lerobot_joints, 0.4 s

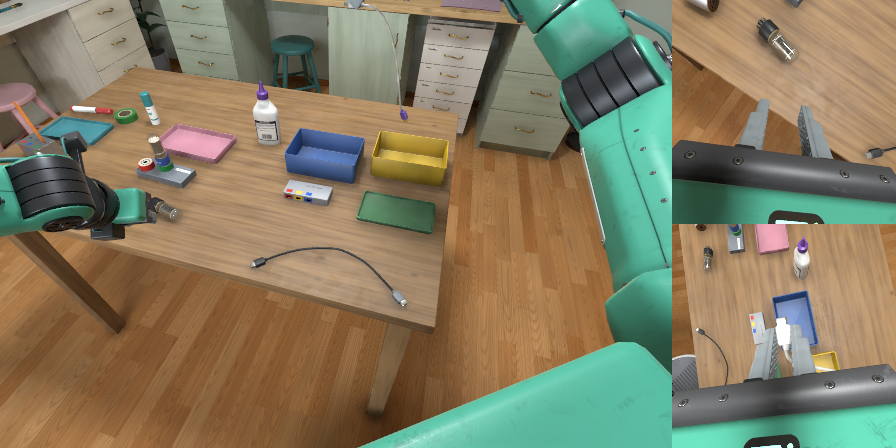R joints 93 37 -55 64 -90 92 -26, 773 -287 398, 36 43 -83, 80 -60 3, 15. L joints 104 43 -115 113 58 -56 -107, 643 169 127, 56 -11 -82, -19 -98 1, 32. Torso joints 567. Camera 131 -26 577, 64 -22 -74, -32 -95 0
{"right_j1.pos": 92.7, "right_j2.pos": 37.4, "right_j3.pos": -55.3, "right_j4.pos": 64.1, "right_j5.pos": -90.5, "right_j6.pos": 91.9, "right_j7.pos": -26.4, "right_grip.pos": 14, "left_j1.pos": 104.4, "left_j2.pos": 43.0, "left_j3.pos": -115.5, "left_j4.pos": 113.4, "left_j5.pos": 58.3, "left_j6.pos": -55.9, "left_j7.pos": -107.1, "left_grip.pos": 29, "t1.pos": 567.2}

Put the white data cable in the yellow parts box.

{"right_j1.pos": 89.0, "right_j2.pos": 38.1, "right_j3.pos": -55.8, "right_j4.pos": 66.2, "right_j5.pos": -91.2, "right_j6.pos": 88.6, "right_j7.pos": -26.5, "right_grip.pos": 0, "left_j1.pos": 104.4, "left_j2.pos": 43.0, "left_j3.pos": -115.5, "left_j4.pos": 113.3, "left_j5.pos": 58.3, "left_j6.pos": -55.9, "left_j7.pos": -107.1, "left_grip.pos": 29, "t1.pos": 567.2}
